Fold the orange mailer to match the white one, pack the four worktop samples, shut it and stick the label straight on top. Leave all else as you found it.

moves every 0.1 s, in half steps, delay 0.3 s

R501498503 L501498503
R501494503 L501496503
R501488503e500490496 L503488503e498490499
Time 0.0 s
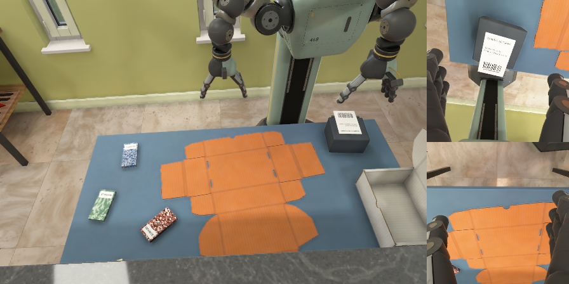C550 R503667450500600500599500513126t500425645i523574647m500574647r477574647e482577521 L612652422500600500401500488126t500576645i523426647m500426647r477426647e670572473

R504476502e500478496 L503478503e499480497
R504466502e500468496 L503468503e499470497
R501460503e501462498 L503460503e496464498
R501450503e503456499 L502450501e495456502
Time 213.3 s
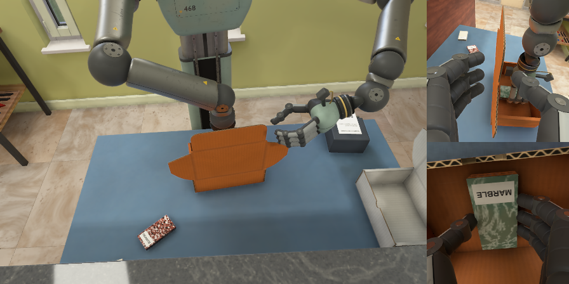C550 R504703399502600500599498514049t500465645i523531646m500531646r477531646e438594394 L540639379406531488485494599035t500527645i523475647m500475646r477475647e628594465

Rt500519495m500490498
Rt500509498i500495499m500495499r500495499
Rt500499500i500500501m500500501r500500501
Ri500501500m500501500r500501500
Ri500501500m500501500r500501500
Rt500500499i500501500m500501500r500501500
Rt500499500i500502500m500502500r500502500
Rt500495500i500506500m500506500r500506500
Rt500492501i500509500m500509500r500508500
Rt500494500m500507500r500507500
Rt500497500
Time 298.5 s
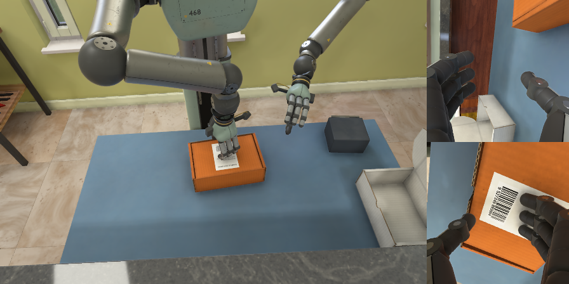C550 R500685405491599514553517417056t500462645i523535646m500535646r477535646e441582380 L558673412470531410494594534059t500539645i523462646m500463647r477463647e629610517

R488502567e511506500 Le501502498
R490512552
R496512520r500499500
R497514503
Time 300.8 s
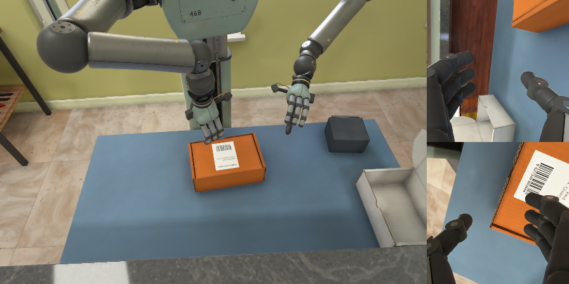C550 R482672412503598517555513417069t500457645i523543647m500543647r477543647e413573383 L558673412470531410494594534059t500539645i523462646m500462647r477463647e629610516

R401480487504500476500
R433486493503502484500
hold
R498500499500500500500
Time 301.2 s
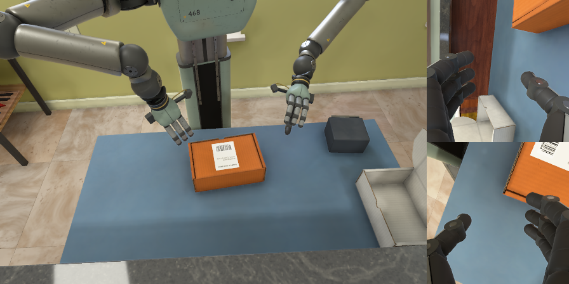C550 R460667408522595520557504418070t500456645i523543647m500543647r477543647e374576405 L558673412470531410495594534059t500539645i523462646m500462647r477463647e629610516

hold
hold
hold
R498498504
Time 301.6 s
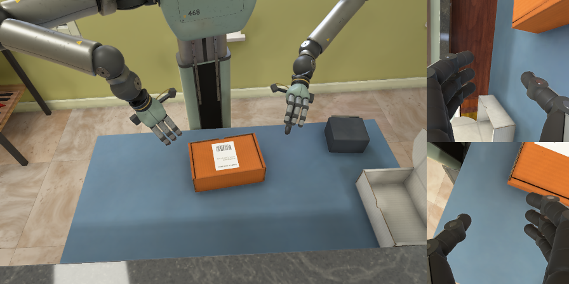C550 R457667408525595521556503417070t500456645i523543647m500543647r477543647e370576410 L558673411470531410494594534059t500539645i523462646m500462647r477463647e629610516

hold
R499498502
hold
hold
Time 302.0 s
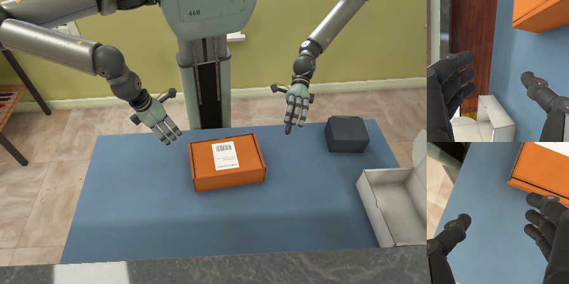C550 R457667408525595520556503417070t500456645i523543647m500543647r477543647e370576410 L558673412470531410495594534059t500539645i523462646m500462647r477463647e629610516

hold
hold
hold
hold
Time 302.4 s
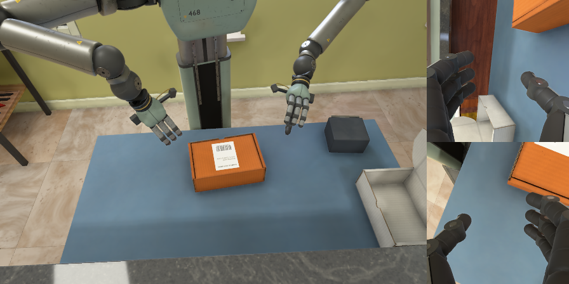C550 R456667408525595520556503417070t500456645i523543647m500543647r477543647e370576410 L558673411470531410495594534059t500539645i523462646m500462647r477463647e629610516

hold
hold
hold
hold
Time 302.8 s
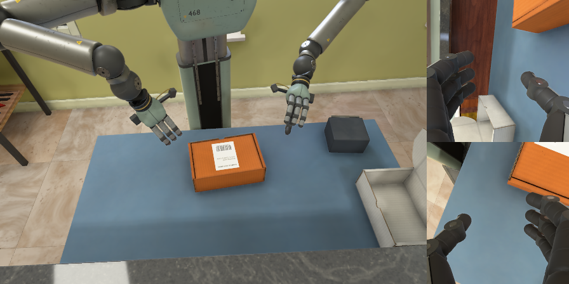C550 R456667408525595520556503417070t500456645i523543647m500543647r477543647e370576410 L558673412470531410495594534059t500539645i523462646m500462647r477463647e629610516

done
